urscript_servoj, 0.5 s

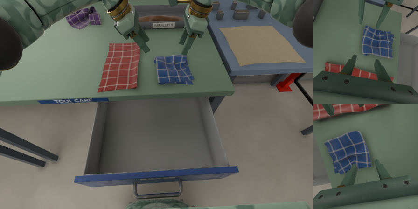R joints 109 14 -110 44 -88 92 -92, 669 -132 926, 0 22 -97, 100 1 1, 52. L joints 102 9 -91 44 -87 86 -83, 658 10 950, 0 -51 -86, -100 -1 0, 53. Torso joints 249. Base. Head -3 56. Camera 175 -4 1271, 56 -3 -83, -5 -100 0
servoj([1.8989, 0.2385, -1.9129, 0.7659, -1.5311, 1.5979, -1.6042]) # right
rq_move(134) # right
servoj([1.7858, 0.1538, -1.5967, 0.7732, -1.5252, 1.4948, -1.4525]) # left
rq_move(133) # left
set_torso([0.249])
set_base([0.000, 0.000, 0.0000])
set_head([-0.0533, 0.9787])

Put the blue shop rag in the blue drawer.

servoj([1.8837, 0.2285, -1.9115, 0.7546, -1.5320, 1.5860, -1.6008]) # right
servoj([1.7243, -0.0088, -1.5650, 0.5377, -1.4931, 1.4670, -1.5428]) # left
